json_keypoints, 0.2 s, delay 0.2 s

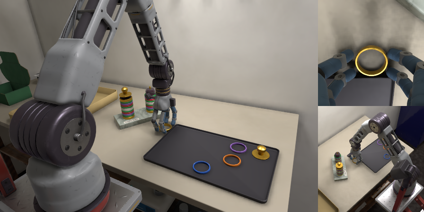R 775 34 19, -1 0 -100, 100 -2 -1, 54, tips 19 -35 146, 18 35 146, -18 35 146, -18 -35 146. Base. Camera 60 -411 524, 75 49 -44, 52 -85 -7
{"arm": {"points": [775.8, 34.0, 139.0, 738.2, 35.0, 19.2, 811.9, 33.3, 18.7], "thumb": [18.6, -35.0, 146.3], "index": [18.4, 34.8, 146.2], "middle": [-18.4, 34.7, 146.5], "ring": [-18.4, -35.0, 146.2]}, "base": [0.0, 0.0, 0.000]}

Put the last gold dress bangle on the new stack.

{"arm": {"points": [775.6, 34.0, 132.0, 738.9, 35.0, 12.1, 811.3, 33.3, 11.8], "thumb": [18.6, -34.0, 147.3], "index": [18.4, 33.3, 147.0], "middle": [-18.4, 33.2, 147.1], "ring": [-18.4, -34.2, 147.1]}, "base": [0.0, -0.1, 0.000]}
